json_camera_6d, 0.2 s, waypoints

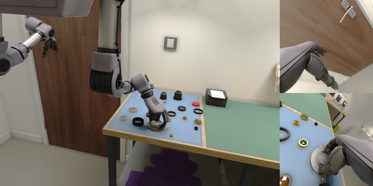R 86 146 963, -5 91 40, 78 29 -56, 53, tips 15 11 124, 23 79 125, 5 80 125, -12 42 56, -28 40 51. L -557 -250 1187, -29 75 59, -24 54 -81, 96, tips 15 12 123, 26 -105 124, 5 -106 125, -16 -106 122, -40 -102 103. Base. Camera 544, 5 -91 -40
{"right": {"position": [0.086, 0.146, 0.963], "rotation": [0.627, -0.284, 0.725, 0.777, 0.286, -0.560], "gripper": 0.053, "thumb": [0.015, 0.011, 0.124], "index": [0.023, 0.079, 0.125], "middle": [0.005, 0.080, 0.125], "ring": [-0.012, 0.042, 0.056], "little": [-0.028, 0.040, 0.051]}, "left": {"position": [-0.557, -0.250, 1.187], "rotation": [0.926, 0.376, -0.024, -0.239, 0.539, -0.808], "gripper": 0.096, "thumb": [0.015, 0.012, 0.123], "index": [0.026, -0.105, 0.124], "middle": [0.005, -0.106, 0.125], "ring": [-0.016, -0.106, 0.122], "little": [-0.040, -0.102, 0.103]}, "base": [0.000, 0.000, 0.000]}

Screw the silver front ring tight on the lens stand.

{"right": {"position": [0.086, 0.147, 0.962], "rotation": [0.586, -0.299, 0.753, 0.809, 0.271, -0.522], "gripper": 0.054, "thumb": [0.015, 0.011, 0.124], "index": [0.023, 0.079, 0.125], "middle": [0.005, 0.080, 0.125], "ring": [-0.012, 0.042, 0.056], "little": [-0.028, 0.038, 0.051]}, "left": {"position": [-0.557, -0.250, 1.187], "rotation": [0.926, 0.376, -0.024, -0.239, 0.539, -0.808], "gripper": 0.096, "thumb": [0.015, 0.012, 0.123], "index": [0.026, -0.105, 0.124], "middle": [0.005, -0.106, 0.125], "ring": [-0.016, -0.106, 0.122], "little": [-0.040, -0.102, 0.103]}, "base": [0.000, 0.000, 0.000]}
